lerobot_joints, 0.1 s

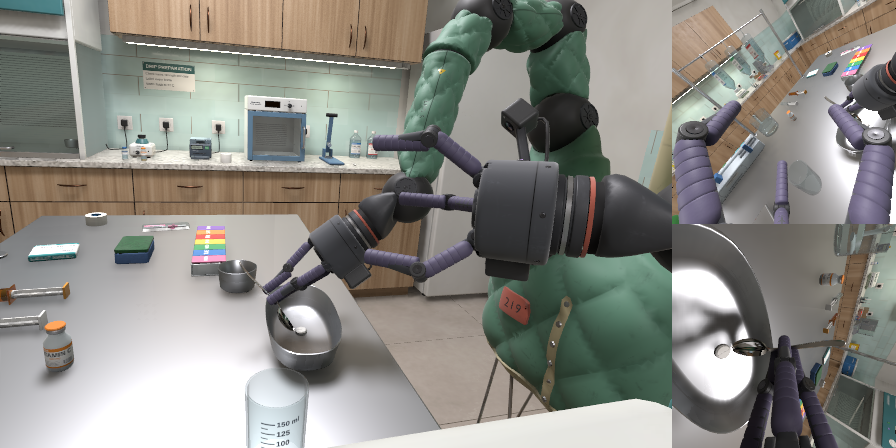R joints -10 0 86 71 -140 37 20, 574 -82 69, 79 -5 -62, 57 44 69, 11. L joints 22 4 38 120 113 65 -7, 503 124 260, 75 -66 -7, -66 -73 -14, 102. Torso joints 305. Camera 649 485 343, -27 -93 -27, -96 26 6
{"right_j1.pos": -10.4, "right_j2.pos": 0.2, "right_j3.pos": 86.3, "right_j4.pos": 71.2, "right_j5.pos": -139.7, "right_j6.pos": 37.2, "right_j7.pos": 20.2, "right_grip.pos": 10, "left_j1.pos": 21.9, "left_j2.pos": 4.2, "left_j3.pos": 38.1, "left_j4.pos": 119.7, "left_j5.pos": 113.3, "left_j6.pos": 65.0, "left_j7.pos": -6.7, "left_grip.pos": 100, "t1.pos": 304.9}

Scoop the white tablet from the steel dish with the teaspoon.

{"right_j1.pos": -11.1, "right_j2.pos": -0.8, "right_j3.pos": 84.8, "right_j4.pos": 74.3, "right_j5.pos": -135.6, "right_j6.pos": 35.5, "right_j7.pos": 17.5, "right_grip.pos": 6, "left_j1.pos": 21.9, "left_j2.pos": 4.1, "left_j3.pos": 38.1, "left_j4.pos": 119.7, "left_j5.pos": 113.3, "left_j6.pos": 65.0, "left_j7.pos": -6.7, "left_grip.pos": 100, "t1.pos": 305.0}
